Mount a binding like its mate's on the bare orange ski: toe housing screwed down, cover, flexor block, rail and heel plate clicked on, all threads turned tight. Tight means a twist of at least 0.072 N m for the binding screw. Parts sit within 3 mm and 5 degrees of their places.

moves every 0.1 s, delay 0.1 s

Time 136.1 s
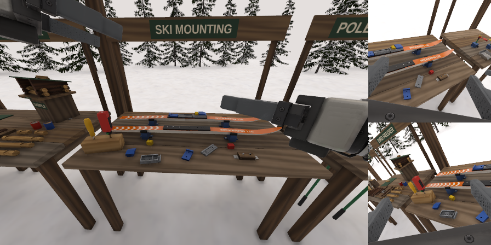C528 R527523309437507577576524560110e606575253 L464496323567529569572497431110e379533277 E520528

hold
R500498500 L500497500
R500491500e500491500 L500491500e500491500
R500482500e500483500 L500483500e500483501
R500476500e500477501 L500477500e500477499
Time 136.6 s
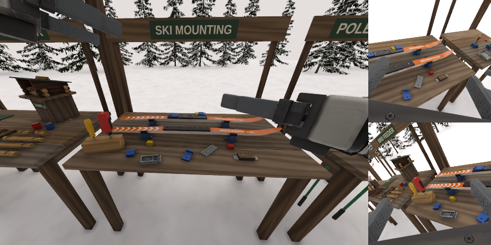C528 R527522309437507577576524560110e606574254 L464495323567529569572497431110e379533277 E520528

R500474500e500475503 L500474500e500473497
R500476500e500476502 L500475500e500475498
R500479500e500479500 L500479500e500479500
R500480500e500480499 L500480500e500480501
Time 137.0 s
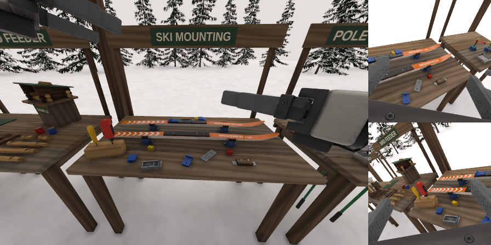C528 R527521309437507577576524560110e606573254 L464494323567529569572497431110e379531276 E520528

R500482500e500482497 L500482500e500483502
R500489500e500487495 L500489500e500490504
hold
R500500500
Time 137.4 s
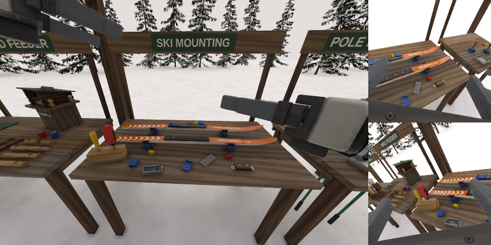C528 R527524309437507577576524560110e606575253 L464497323567529569572497431110e379534277 E520528

hold
hold
hold
B501500497
B503500486
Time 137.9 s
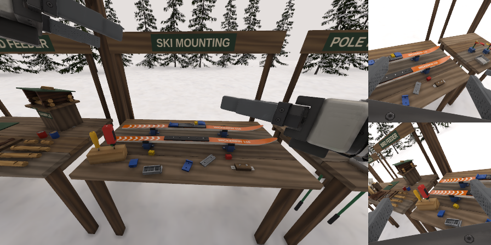C528 R527523309437507577576524560110e606575253 L464496323567529569572497431110e379533277 E520528

B506500469
L502500501 B509500452
R502500500 B511499441
B511499438
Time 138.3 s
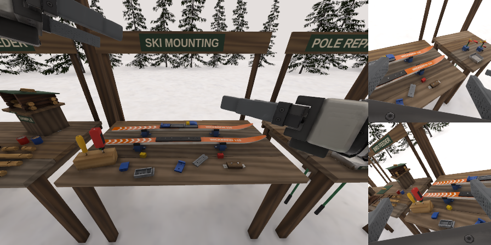C528 R527523309437507577576524560110e607575251 L464496323567529569572497431110e381533280 E520528

B510499441
B509500451
B507500466
B503500484
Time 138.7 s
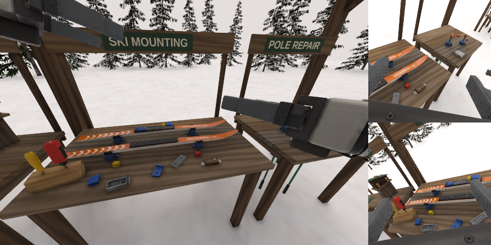C528 R527523308437507577576524560110e606575252 L464496323567529569572497431110e380533278 E520528

R498500500 L498499499 B505500496
L498499498 B513500501
B525500501
B536500500
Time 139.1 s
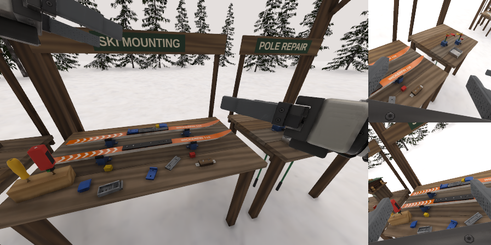C528 R527523308437507577576524560110e607575255 L464496323567529569572497431110e380533279 E520528

B546500499
B554500499
B560500500
B563500500
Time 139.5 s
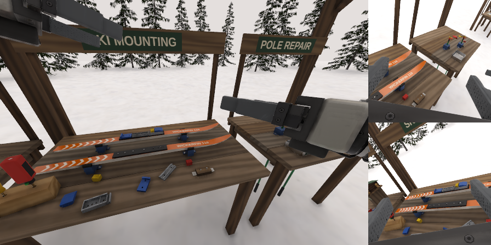C528 R527523308437507577576524560110e607575257 L464496323567529569572497431110e380533281 E520528

B565500499
B565500499
B562500499
B558500500
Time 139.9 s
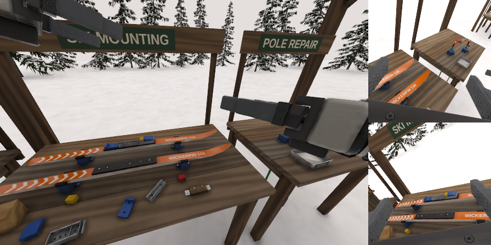C528 R527523308437507577576524560110e607575256 L464496323567529569572497431110e380533280 E520528

B552500500
B544500500
B534500499
B523500499
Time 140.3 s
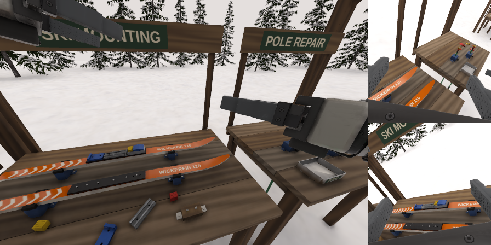C528 R527523308437507577576524560110e606575254 L464496323567529569572497431110e380533278 E520528

B512500500
B504500503
B501500513
B501500526
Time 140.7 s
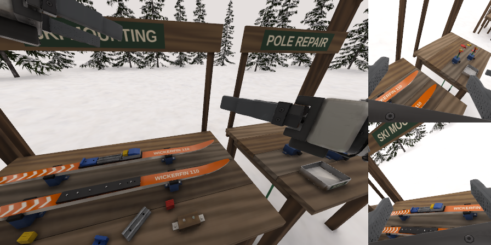C528 R527523308437507577576524560110e605575254 L464496323567529569572497431110e379533276 E520528

L499500500 B503500540
R499500501 B505500552
L499500500 B507500561
B507500568
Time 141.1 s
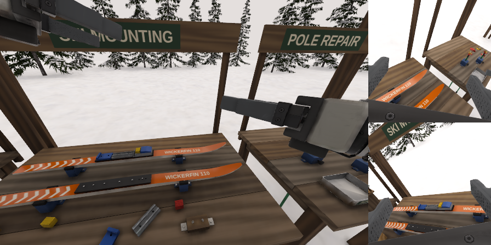C528 R527523309437507577576524560110e605575256 L464496323567529569572497431110e378533275 E520528

B507500572
B507501573
B507501572
B507500568
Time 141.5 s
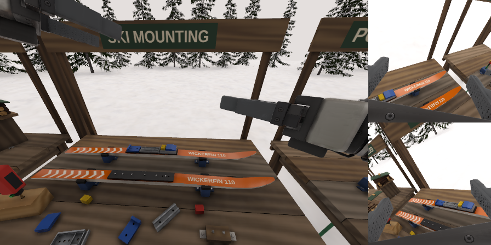C528 R527523309437507577576524560110e605575257 L464496323567529569572497431110e378534274 E520528

B506500561
B505500552
B504500541
B503500528
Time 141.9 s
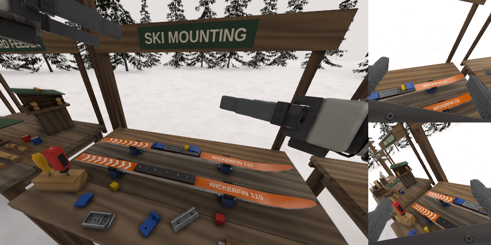C528 R527523309437507577576524560110e605575255 L464496323567529569572497431110e379534276 E520528

L501500500 B501500514
R501500499 L502500500
hold
R501500500
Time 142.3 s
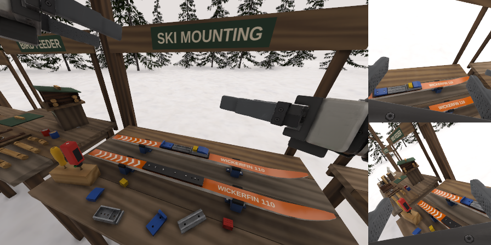C528 R527523308437507577576524560110e606575253 L464496323567529569572497431110e379533277 E520528

hold
hold
hold
E500503
E502521
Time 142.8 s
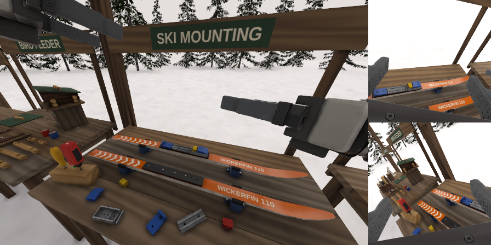C528 R527523309437507577576524560110e606575253 L464496323567529569572497431110e379533277 E520528

E506549
E509575
E510584
E508571
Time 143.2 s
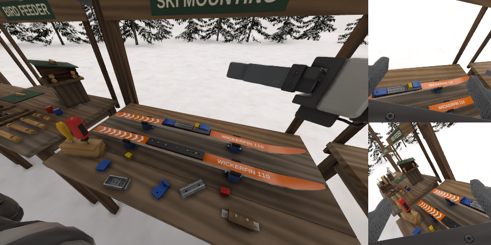C543 R529518309440507579578524558110e607570251 L467491325569529567570497429110e381528282 E522543

hold
hold
hold
hold
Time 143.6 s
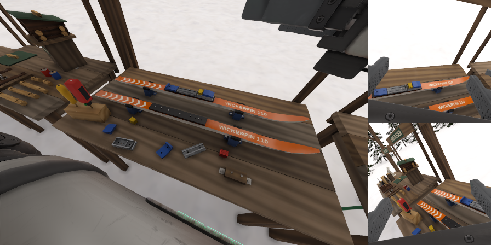C551 R531515309441507580579524556110e607567250 L469488327570529565569497428110e382525285 E523551

hold
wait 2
L499508502494498499460
L498515504488496498500
L498520506484494498500
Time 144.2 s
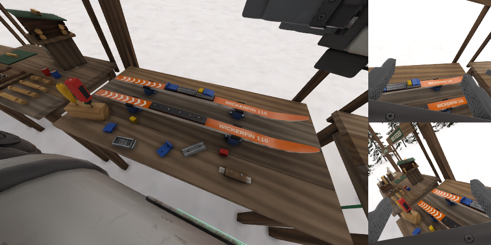C551 R531515309441507580579524556110e607567250 L468491328569534565571489430070e382525285 E523552

L497524507482493498500
L496528507480491498500
L495532507478489498500
L494535508476487498500
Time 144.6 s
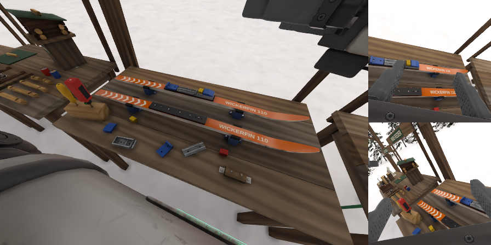C551 R531515309441507580579524556110e607567250 L467503331561551561579468447070e382525286 E523552

L494537508476485498500
L493538507477483499500
L492539506477482500500
L491540505478481500500
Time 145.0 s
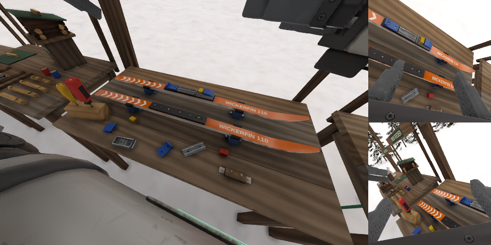C551 R531515309441507580579524556110e607567250 L464520334548570552587453482070e382524286 E523552

L491541505479480500500
L490542504480479501500
L489543503481478502500
L488544502482478503500
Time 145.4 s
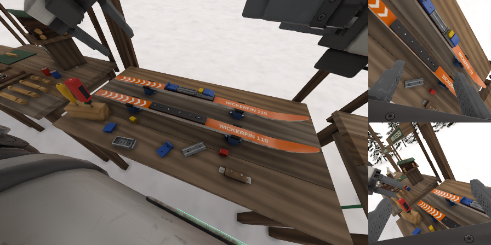C551 R531515309441507580579524556110e607567250 L459538336532585541586455524070e383524287 E523552

L488546501483477504500
L486549499485476505500
L485551498486476505500e502504505
L484552497488476505500e502505505
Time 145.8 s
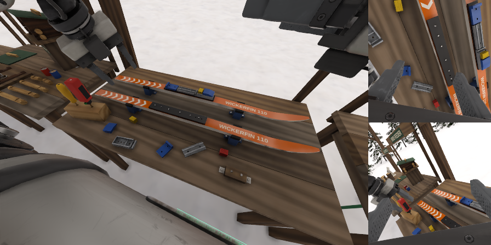C551 R531515309441507580579524556110e607567250 L453560336514595528573471562070e383524288 E523552

L483553495489476506500e502500504
L483553492491478507500e501502504
L482552490493480507500e503504505
L481552489494482506500e501508503
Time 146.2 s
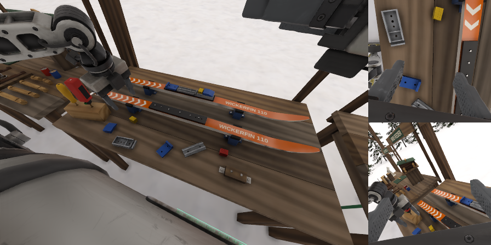C551 R531515309441507580579524556110e607567250 L446583333497599516549488586070e384525290 E523552

L481551488495484506500e500505503
L481550487496486506500e503496506
L481548486497489505500e503500505
L483542486498491504500e497515499
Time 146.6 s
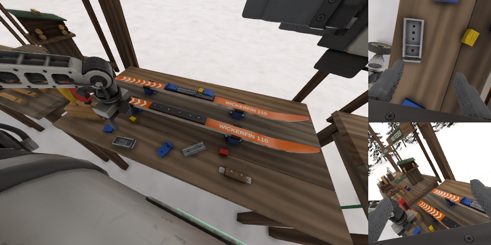C551 R531515309441507580579524556110e607567250 L437606327486599507530497595070e385526292 E523552

L485536487499493503500e493534490
L488529489499495502500e492539485
L492522491499497501500e496528488
L495513495500498501500e499511495
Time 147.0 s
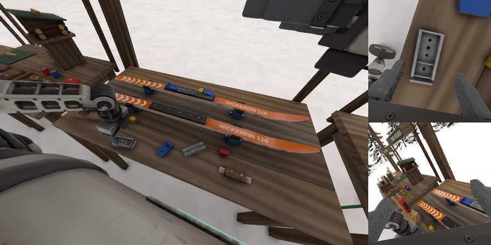C551 R531515309441507580579524556110e607567250 L432619322482598504522500597070e382540287 E523552

L498505498
hold
L500500500
hold
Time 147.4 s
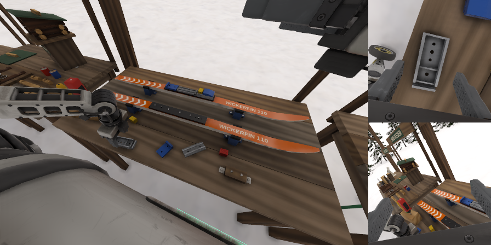C551 R531515309441507580579524556110e607567250 L431620321482598504522500598070e382539287 E523552

L499503501
L498508501
L498515501
L498521501
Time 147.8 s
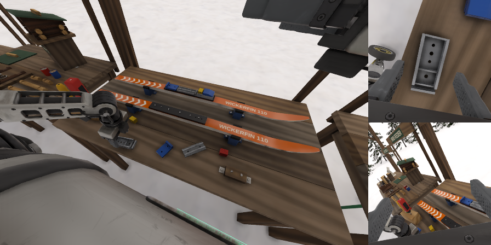C551 R531515309441507580579524556110e607567250 L431624322482598504521500598070e382545285 E523552

L499521501
L500518500
L500513500
L500508500
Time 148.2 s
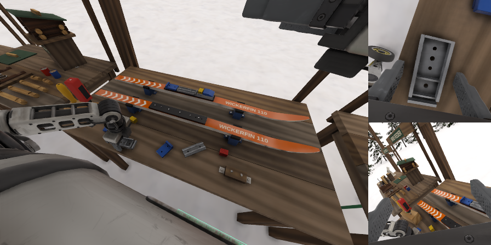C551 R531515309441507580579524556110e607567250 L430632322482598504522500598070e383555282 E523552

hold
hold
L500500500500500500460
hold
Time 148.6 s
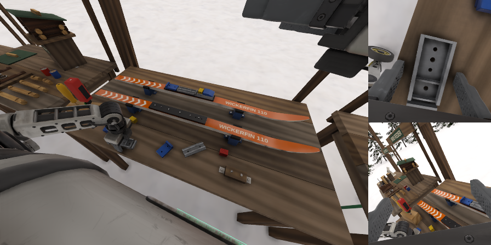C551 R531515309441507580579524556110e607567250 L430633322482598504522500598049e383555282 E523552

hold
hold
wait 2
R501497499498500499460 L500494500
R502497498496500496460 L501489500499501500500
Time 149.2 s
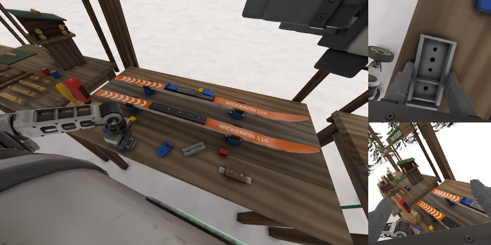C551 R531515309441508580579524556110e607566250 L430632322482598504522500598043e383554282 E523552

R504509495492500492460 L505487501498507500500
R505525493488500488460 L511487502497513499500
R507541491484499485460 L517488503496520498500
R508552489481499483467 L522490503495525498500
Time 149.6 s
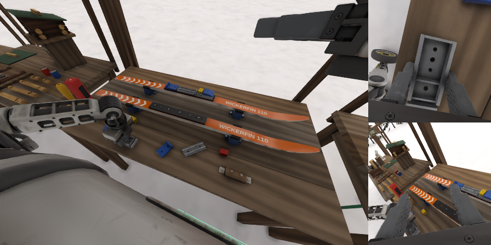C551 R533525306444531577583520553030e611560249 L435626323484599503540503592043e384554284 E523552

R509556487481499482500 L524491503495528498500
R509556487481498482500 L525491503495529497500
R510556487481498483500 L525492504495529497500
R510555488482498484500 L525493504496529497500
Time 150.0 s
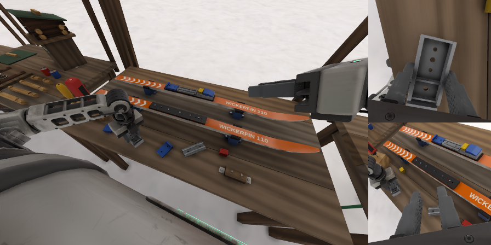C551 R537549301455565561586512550022e614558245 L445622324488599502575508566043e389562288 E523552

R510555488482498484500 L525493504496530497500
R509555487482498485500 L525493503496530497500
R509554487482498485500 L524493503497529497500
R509553487483497485500 L524493503497529497500
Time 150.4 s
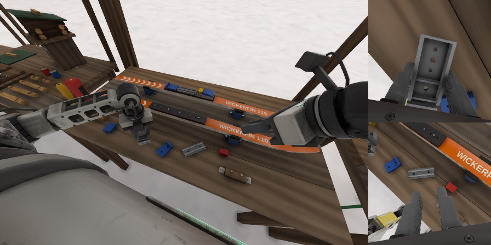C551 R541573295471587539586506550022e613561245 L456619325493600500596506527043e395568293 E523552

R509553488483497486500 L524493504498529497500
R509553488483498487500 L525493504498530496500
R509552488485498488500 L525494503498530496500
R508550489486498489500e494508503 L525494503498529496500
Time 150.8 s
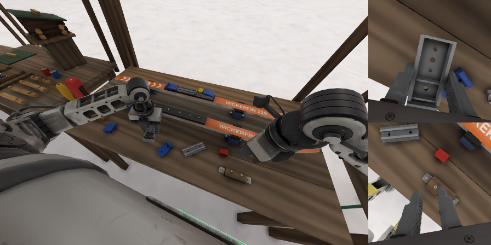C551 R545597290489598515585502553022e610566246 L467616327498600499598502482043e403571299 E523552

R506547491488498491500e495503505 L524493504499529496500
R505543493491498493500e495505503 L524494504500529496500
R503532496495499496500 L525494503500530496500
R502520498498500498500 L525493503500530496500
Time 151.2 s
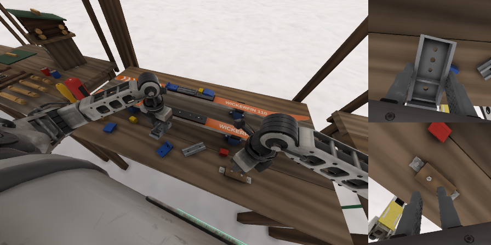C551 R547615287500600501584500555022e608568247 L478614328503600497581496441043e410573305 E523552

R500510500 L524493503500529496500
L524494503501529495500
L525494504501530495500
L525494504501529495500
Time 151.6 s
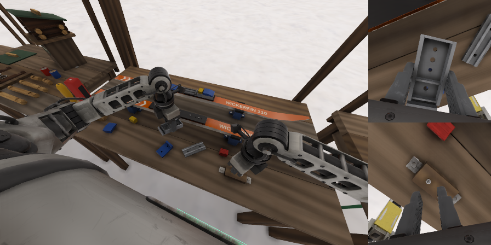C551 R547618287500600500584500555022e607569247 L489611330508600496546492412043e418573310 E523552

L525494503502529495500
L524494503503529495500
L524494503503529495500
L524494503503529495500
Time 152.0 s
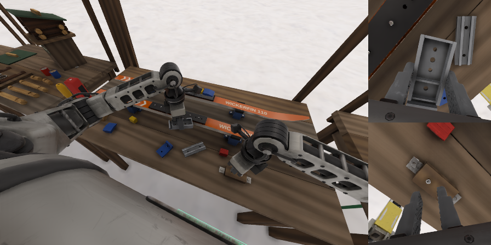C551 R547618287500600500584500555022e607569247 L500608331513599494503494400043e426572314 E523552

L523494504503528495500
L522494503503525495500
L516496502503519496500
L510498501502512498500
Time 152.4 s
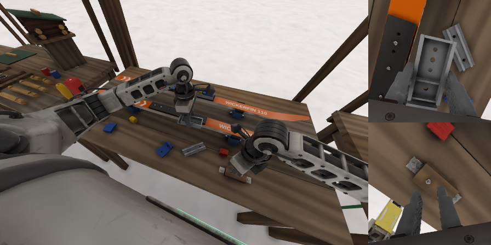C551 R547618287500600500584500555022e607569247 L509606333517598493467499406043e432571318 E523552

L505498501501506499500
hold
hold
L501501508
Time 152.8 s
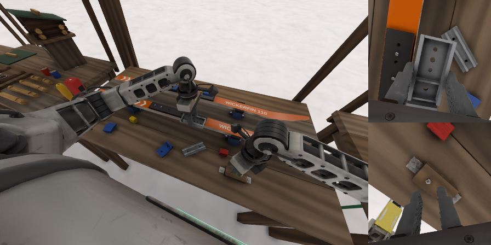C551 R547618287500600500584500555022e607569247 L510605333518598493462500408043e433571318 E523552

L504502518
L506504526500499500500
L507507530
L505511523500499500500e512502501
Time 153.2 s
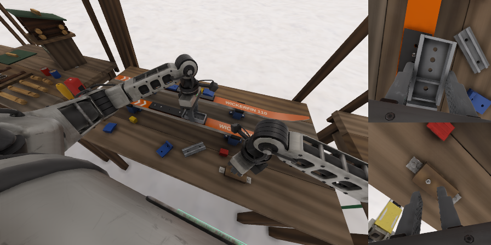C551 R547618287500600500584500555022e607569247 L512607343518598493463500407043e437569320 E523552

L503513512
L501512504
L500508501
L500506500
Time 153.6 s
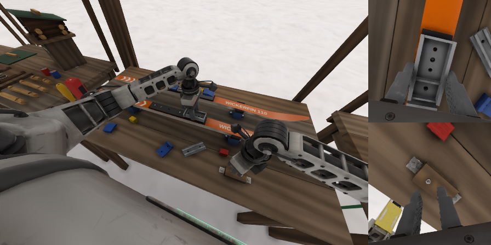C551 R547618287500600500584500555022e607569247 L513612346518598493463500407043e439571319 E523552

L500506500
hold
hold
L500500500
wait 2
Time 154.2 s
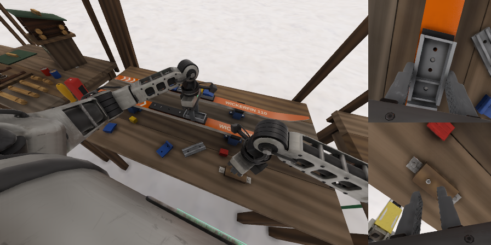C551 R547618287500600500584500555022e607569247 L513613346518598493463500407043e439571319 E523552

hold
R499508501 L500500500500500500519
R498517502
R498522502
R498522501
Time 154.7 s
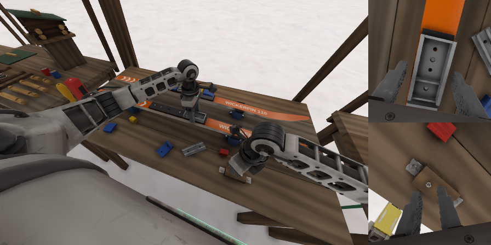C551 R547622287500600500584500555022e606572246 L513613346518598493463500407062e439571319 E523552

R499515500
R500508500500500500478 L500499500
L500494500
L500487500500499500500
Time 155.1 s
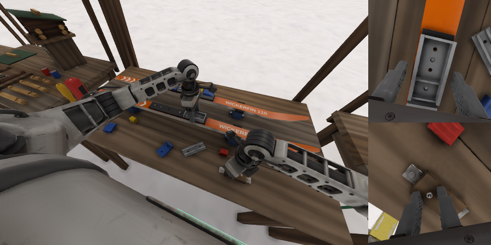C551 R546628287500600500584500555010e605573246 L513613346518598493463500407062e439571319 E523552

L497477500500497500500
L491467501499494501506
L480462504498486502500
R500499500 L470463506496478503500e477479505
